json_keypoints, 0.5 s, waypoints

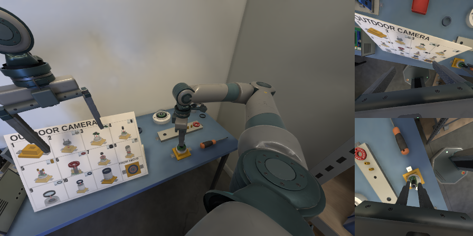R 396 -366 96, 0 0 -100, -61 79 0, 27. L 522 -20 289, 0 0 -100, 0 -100 0, 128. Base. Camera 117 -63 550, 57 -56 -60, -70 -72 0
{"right": {"points": [395.8, -365.3, 216.1, 409.9, -384.2, 96.1, 381.6, -347.1, 96.1]}, "left": {"points": [522.1, -19.8, 409.2, 521.9, -93.6, 289.1, 521.9, 54.4, 289.3]}, "base": [0.0, 0.0, 0.000]}

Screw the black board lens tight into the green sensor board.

{"right": {"points": [396.0, -365.2, 216.5, 405.3, -377.7, 96.5, 386.4, -353.2, 96.5]}, "left": {"points": [521.7, -19.7, 409.3, 521.6, -93.6, 289.2, 521.5, 54.4, 289.3]}, "base": [-0.2, 0.0, 0.000]}
